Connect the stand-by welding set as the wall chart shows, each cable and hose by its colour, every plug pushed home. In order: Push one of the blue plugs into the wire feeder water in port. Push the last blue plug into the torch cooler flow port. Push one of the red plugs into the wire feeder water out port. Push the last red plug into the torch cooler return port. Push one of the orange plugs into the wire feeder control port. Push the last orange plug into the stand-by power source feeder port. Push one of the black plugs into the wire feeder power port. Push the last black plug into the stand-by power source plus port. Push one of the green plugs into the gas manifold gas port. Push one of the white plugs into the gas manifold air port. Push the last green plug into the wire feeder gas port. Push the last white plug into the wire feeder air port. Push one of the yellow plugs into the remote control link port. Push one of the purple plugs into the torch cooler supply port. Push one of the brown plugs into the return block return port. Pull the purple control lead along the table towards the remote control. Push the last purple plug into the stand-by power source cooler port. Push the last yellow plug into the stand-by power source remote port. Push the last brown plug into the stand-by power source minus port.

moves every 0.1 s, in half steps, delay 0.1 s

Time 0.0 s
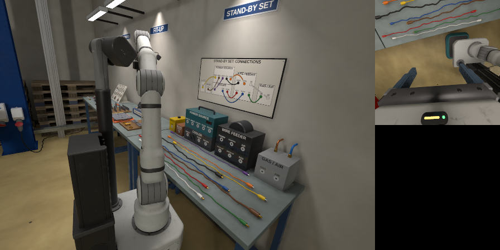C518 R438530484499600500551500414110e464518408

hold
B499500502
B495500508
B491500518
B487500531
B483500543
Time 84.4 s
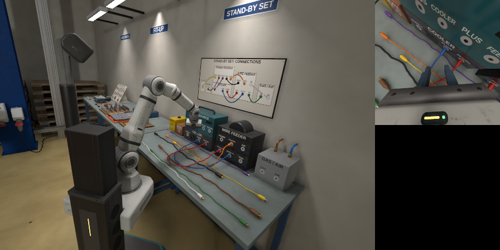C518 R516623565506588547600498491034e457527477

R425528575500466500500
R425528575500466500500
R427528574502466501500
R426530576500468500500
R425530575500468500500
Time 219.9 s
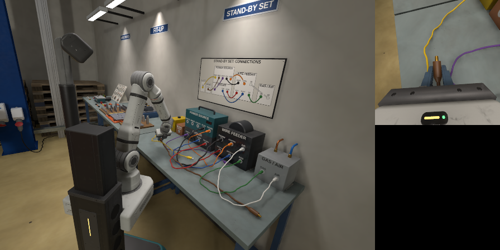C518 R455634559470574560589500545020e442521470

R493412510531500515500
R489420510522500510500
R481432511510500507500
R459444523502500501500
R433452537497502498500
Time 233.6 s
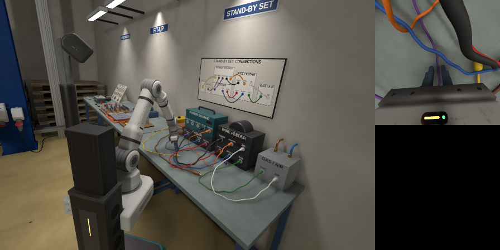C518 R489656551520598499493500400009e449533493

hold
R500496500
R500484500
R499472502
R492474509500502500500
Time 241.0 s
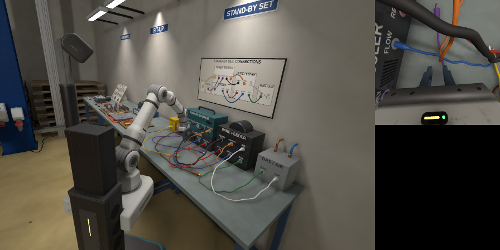C518 R505644567517598490453500412026e457541501

R492506497500488500500
R487510494498480499500
R483514493499472497500
R481516492501466498500
R482514491500464500500
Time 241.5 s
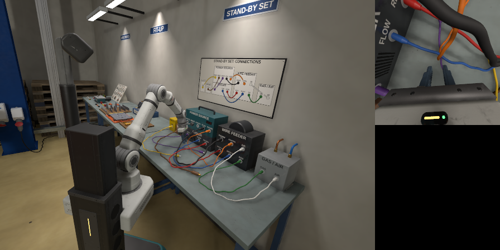C518 R502647565520598493469500405026e455539499

R482516491499466502500
R481516492500468500500
R484514495500474500500
R489512495500484500500
R494520498500492500500
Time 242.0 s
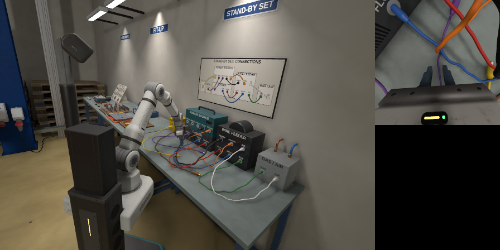C518 R498651563521598499497500400026e453537498

R498528499
R500524500
R501516498
hold
R500502500
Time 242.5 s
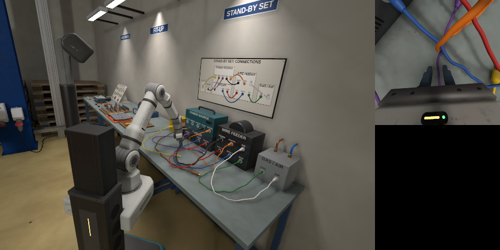C518 R497656563521598500499500400026e454539500

R500500500500500500474
R500500500
hold
hold
hold
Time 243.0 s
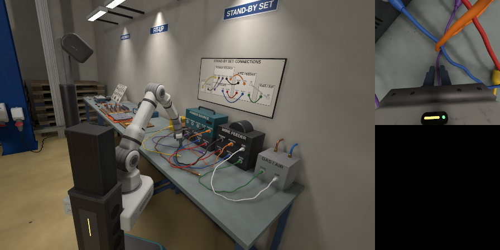C518 R497656563521598500499500400006e454539500

hold
R500498500
R500486500
R499474502
R489474505500502500500
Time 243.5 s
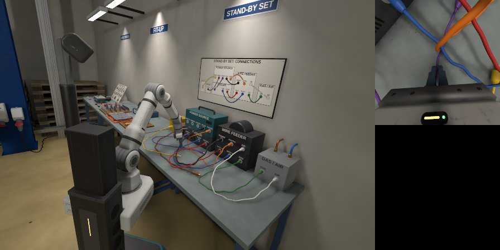C518 R497654563521598500499500400005e453538499

R478482512500504500500
R457490522500510500500
R439494532500514500500
R427498538500516500500
R424500539500516500500
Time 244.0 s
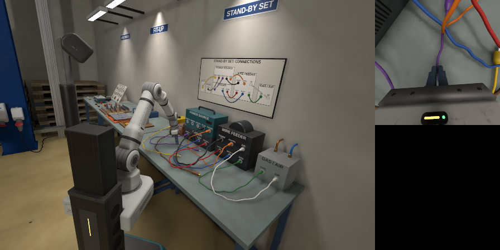C518 R485651570521598497489500401005e447538501

R426502540500518500500
R426502540502520501500
R426504540502520501500
R425504537500518500500
R424506539500518500500
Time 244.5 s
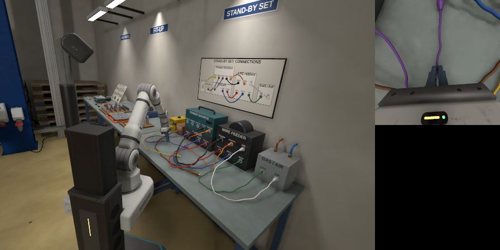C518 R464652580521598494472500404005e438542509

R424506539502518501500
R427508538502518501500
R430508538500516500500
R443506529500512500500
R461504520502508501500
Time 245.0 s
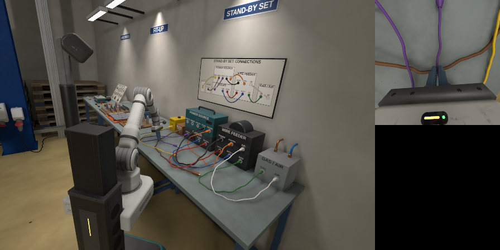C518 R445654590520598491458500409005e430548516

R482500510502504501500
R493500503
hold
hold
hold
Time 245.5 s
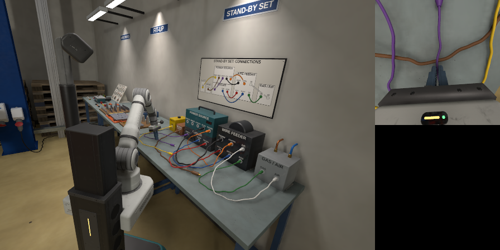C518 R443654592519598491456500410005e429549517

R502498501500500500540
R500498500500500500540
R500500500500500500540
R500500500500500500540
R500500500500500500540
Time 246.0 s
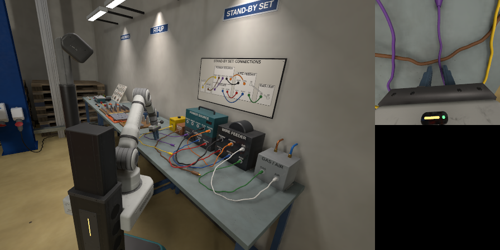C518 R443654592519598491456500410035e429549517

R501500498500500500540
R501500498500500500540
R500498500500500500535
hold
hold
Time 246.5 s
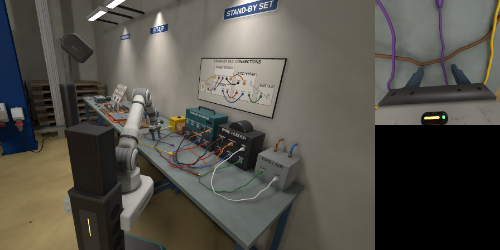C518 R443654592519598491456500410080e429549517

hold
hold
R500492500
R496478502
R492460504
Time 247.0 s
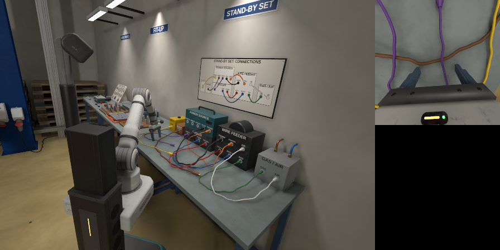C518 R443652592519598491456500410088e429548516

R488442504
R487432506
R487430506
R492434502498500499460
R503436495498502496460
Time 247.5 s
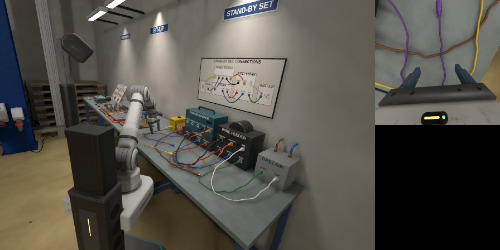C518 R440635593519598491456500410088e427544512

R526442481497502493460
R554452466497502491460
R574470453493504488460
R582492448492504487468
R583514449492504487500
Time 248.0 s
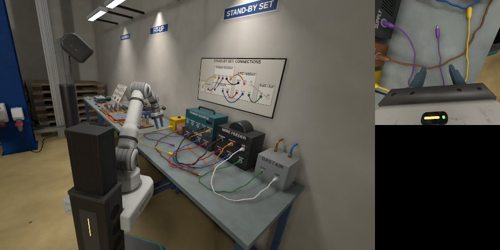C518 R454625584527595486454500411049e431538505

R583528449494504487500
R581536450494504487500
R577544452493502486500
R571548458493502488500
R560546463494502491500
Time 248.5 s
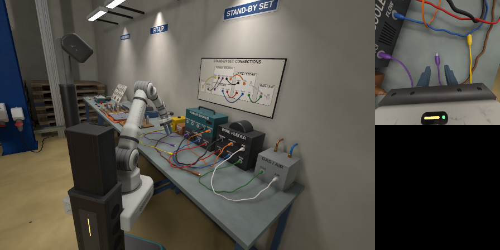C518 R476635571537590479451500413035e438537503

R546540470496502492500
R529532481497502493500
R517522489
hold
hold
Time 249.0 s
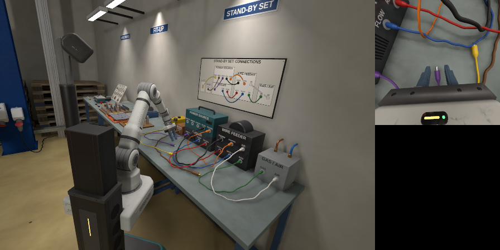C518 R483643566541588476450500413035e441539505

R500498500
hold
R496506502500498500500
R490516508500496500500
R485528512500496500500
R483536515501494503500
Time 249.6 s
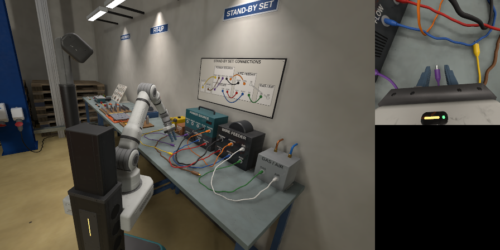C518 R481646568541588477452500412035e440541507

R485540512
R490538508
R493534503
R496524502
R497512501
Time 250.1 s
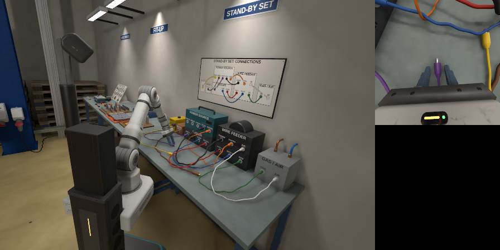C518 R479655570541589478454499411035e440545512

hold
hold
R501500498500498500465
hold
hold
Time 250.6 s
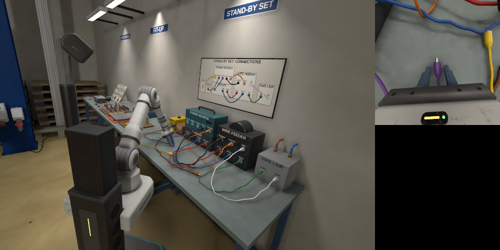C518 R479656570541589479454500411024e440545512

hold
hold
hold
R500496500
R500482500
R500466500
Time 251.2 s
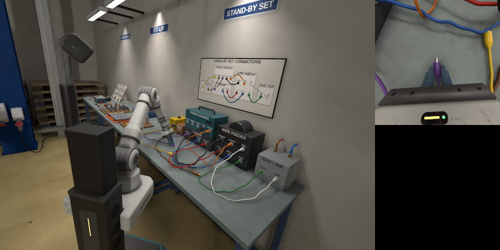C518 R479655570541589478454499411017e440544511

R504446501500488500500
R509434501500474500500
R517430499498466499500
R524432499499464497500
R531438501499462497500
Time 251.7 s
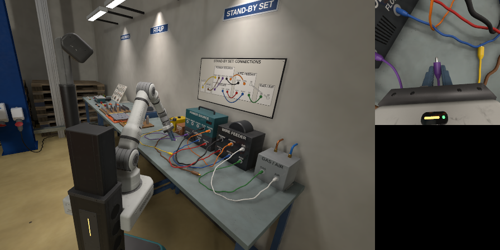C518 R481640570545588487473499404017e439535500

R533444500500462500500
R538448501500464500500
R541452503498464499500
R544456502498462499500
R546458504500462500500
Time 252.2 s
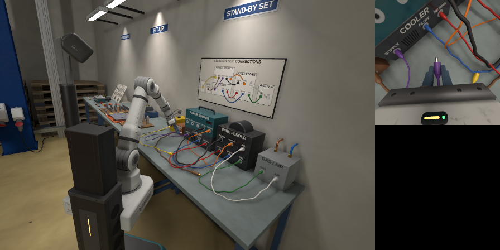C518 R491625570547588503508499400017e441529489

R549462506501464498500
R552466508501464498500
R557470511500462500500
R561474513500462500500
R561486516500464500500
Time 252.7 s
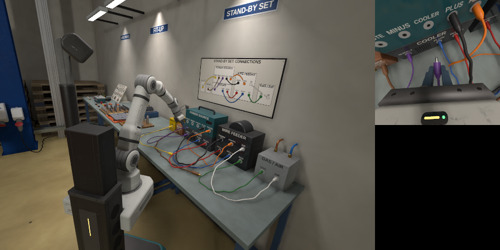C518 R506616573543588520542500409017e446527484

R558494521501468498500
R547502519501476498500
R532506514500482500500
R516504508
hold
